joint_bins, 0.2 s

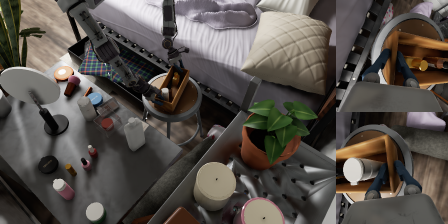R joints 43 10 39 45 -16 27 127, 380 -133 532, 62 20 -76, 18 -98 -11, 10. L joints 48 7 31 50 -8 33 148, 371 131 532, 60 -14 -79, -2 -99 16, 8. Torso joints 449. Base. Camera 817 -856 1652, -27 50 -82, 88 47 -1

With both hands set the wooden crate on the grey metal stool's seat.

140 138 126 159 126 142 122 65 140 135 128 153 128 140 125 91 128 128 128 128
